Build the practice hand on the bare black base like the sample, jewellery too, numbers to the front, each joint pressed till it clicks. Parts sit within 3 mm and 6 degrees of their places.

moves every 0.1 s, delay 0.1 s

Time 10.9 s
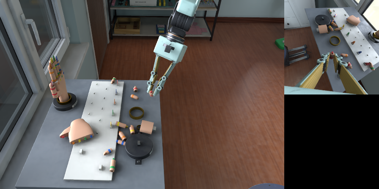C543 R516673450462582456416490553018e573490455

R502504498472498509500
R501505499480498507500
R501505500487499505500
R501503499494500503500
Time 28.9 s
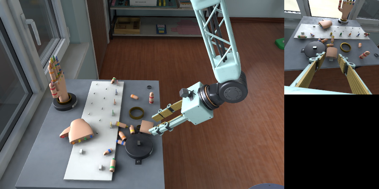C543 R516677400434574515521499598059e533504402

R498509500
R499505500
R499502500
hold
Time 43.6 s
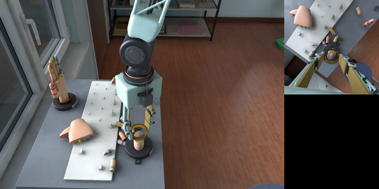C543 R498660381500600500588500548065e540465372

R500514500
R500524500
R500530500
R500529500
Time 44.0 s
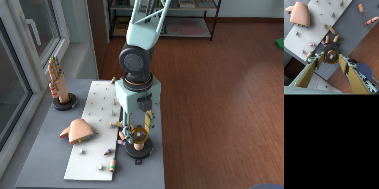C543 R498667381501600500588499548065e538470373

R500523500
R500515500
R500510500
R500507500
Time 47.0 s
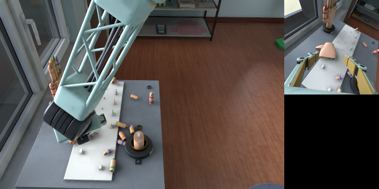C543 R445664384484580557592491538111e524496339

R494514504506498506500
R497510503504499504500
R498507501
hold
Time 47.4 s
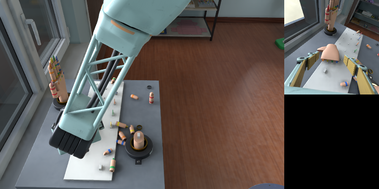C543 R442669385479575563592493538111e522505336

hold
R500500500500500501500
R500501500
hold
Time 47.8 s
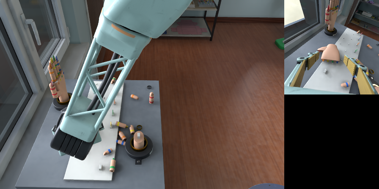C543 R442670385478574563592494538111e522506336

hold
hold
R500504502497500498500
R499510503494500497500
R497517506491500496500
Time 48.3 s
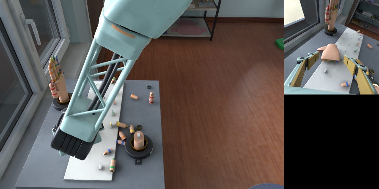C543 R442670385479575562592494539111e522506336

R497521505490500496500
R498518505493500497500
R499514503
R499508501
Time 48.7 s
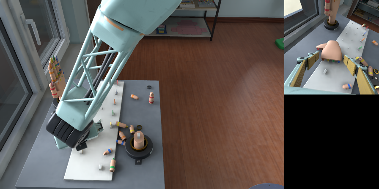C543 R441678388484583554592493539111e520510343

R500505502
hold
R500501500
hold
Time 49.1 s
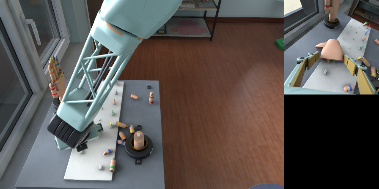C543 R441681388483583553592493539111e520512344

R500500500500500500460
R500500500500500500460
R500500500500500500460
R500500500500500500460
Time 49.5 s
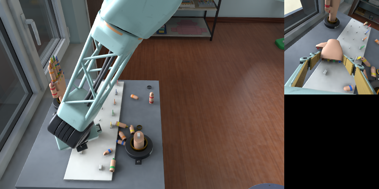C543 R441681388483583553592494539096e520512344

R500500500500500500490
R500500500500500500490
R500500500500500500490
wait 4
R500493500
R501484500499499499500
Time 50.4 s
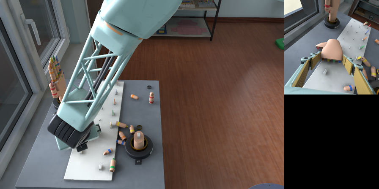C543 R441681388483583553592494539095e520512344

R503471500496497495500
R507463500493495490500
R512464499491493486500
R515469498490492485500
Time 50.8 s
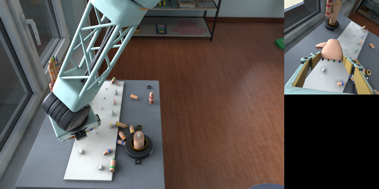C543 R443668388488587547588488545095e523501346

R517473497489492484500
R520475497488492484500
R522476496488492483500
R526477497487490481500
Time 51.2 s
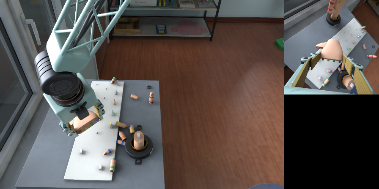C543 R451657387502595532578478558095e527489354

R530478496485489479500
R533479495484488477500
R536480495483487476500
R537483494483487475500
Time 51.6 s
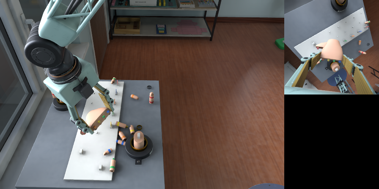C543 R464647385526595515559472576095e528486362

R538485495483487474500
R538488495482486473500
R537491495482486473500
R536496496483486473500
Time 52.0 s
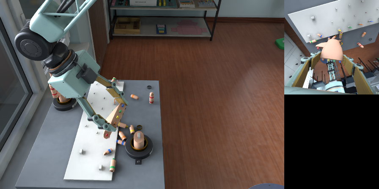C543 R480641383556583500532478592095e526496368

R534500496484486473500
R528504496485487476500
R521507497488489479500
R513508498491493485500
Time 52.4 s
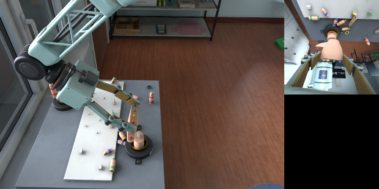C543 R492641381580560497508494599095e521519369

R506508498495495490500
R503506499497498495500
R501503500499499498500
hold
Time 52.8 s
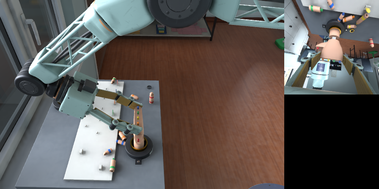C543 R495644381587550498502500600095e519535368

hold
R500500499
R500503500
R500505500
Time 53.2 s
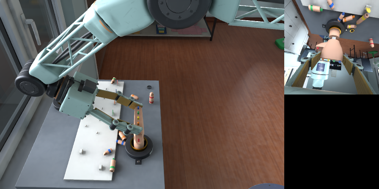C543 R495644381587550498502500600095e519536368

R500506500
R500506500
R500506500
R500505500
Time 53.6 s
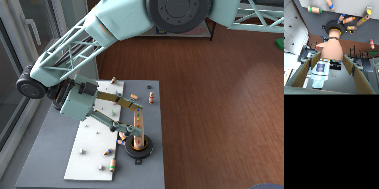C543 R495647381587550498502501600095e518538368

R501504501
hold
hold
R500499500
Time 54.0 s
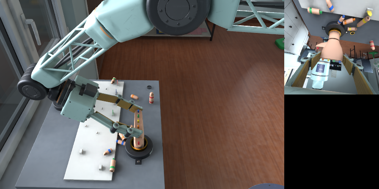C543 R495648381587550498502501600095e518539369

R500500500
R500503500
R501508501
R502509501500500501500
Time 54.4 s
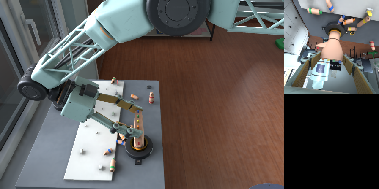C543 R495649381587550498502501600095e518540369

R502508500500500502500
R502510500501500503500
R503512500
hold
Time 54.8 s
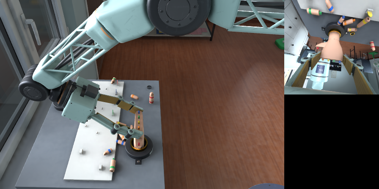C543 R495650381586551498502501600095e518540369

R503511501500500502500
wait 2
R501507500500500501500
R500503500500500500500
R500501501500500499500
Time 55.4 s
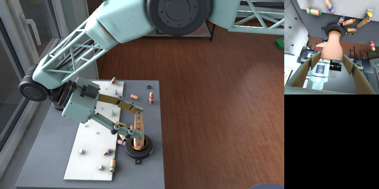C543 R495650381586551498502500600095e518540368

R500499501
hold
hold
R500499500500500499510
hold
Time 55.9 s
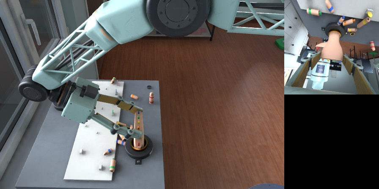C543 R495650381586550498502501600095e518540369

hold
hold
hold
hold
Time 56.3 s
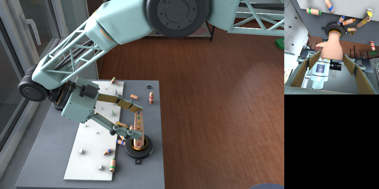C543 R495649381587550498502500600105e518541369

R498497500
R496491500
R493482502502503501500
R490473504505508503500
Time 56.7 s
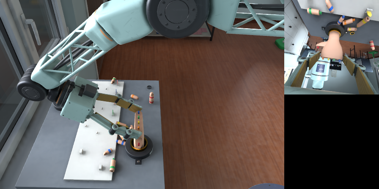C543 R494648381587549498502501600105e518541368

R492471511508515505460
R497477518512522507460
R503485526514526508460
R506491530514527509460
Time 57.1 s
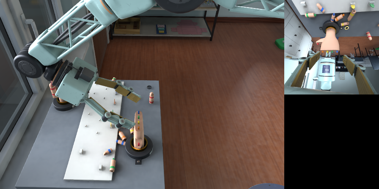C543 R492637385582556488522489597100e521527376

R508496533514527509460
R509499535515526509460
R511502536515526510470
R512504536515526510500
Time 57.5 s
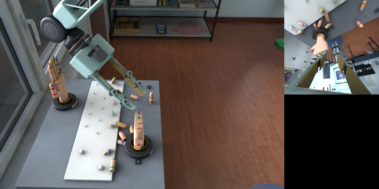C543 R495635399567569472559474577044e529507393

R512506537516526510500
R512509536516525510500
R513510536516525510500
R513512537516525509500
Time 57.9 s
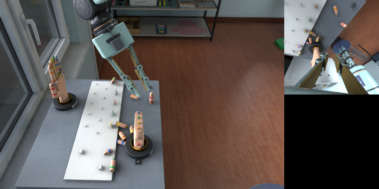C543 R501638414546583467586469541028e540487407

R513515537516525509500
R513518536517525509500
R513521535517525509500
R513525533517525509500
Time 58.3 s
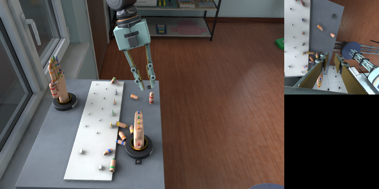C543 R507645429524594474597475499028e551474416

R512529529516524509500
R510531524515522508500
R506529517513517506500
R503524509510512504500
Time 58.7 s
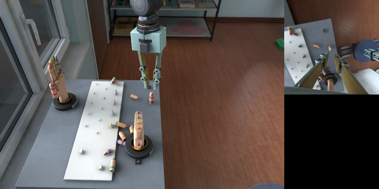C543 R512657442505599489591491460028e557470421

R501518504507508502500
R500513502505505501500
R500509500503502501500
R500504499
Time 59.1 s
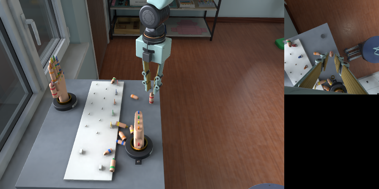C543 R513665445500600499585499447028e555473421

hold
hold
hold
R500505500
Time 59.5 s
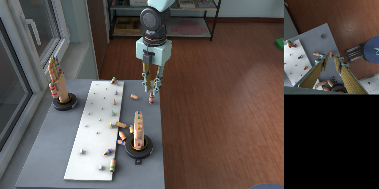C543 R513666445500600500585500447028e554474420

R500511500
R500515499
R500516499500501500500
R500514499
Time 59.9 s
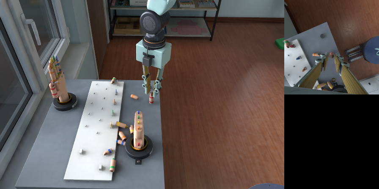C543 R513670445500600500585500447028e553477421

R500511500500500500500
R500507500
R500504500
hold
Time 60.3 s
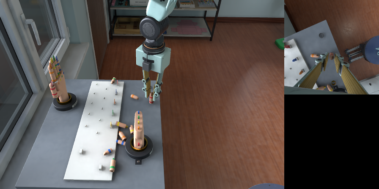C543 R513675445500600500584499447028e551481422

hold
R500500501500500500471
hold
R500500500
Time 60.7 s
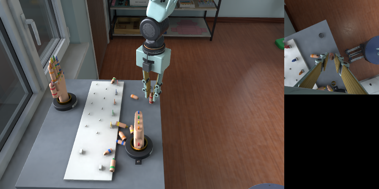C543 R513676445500600500584500447028e551481422

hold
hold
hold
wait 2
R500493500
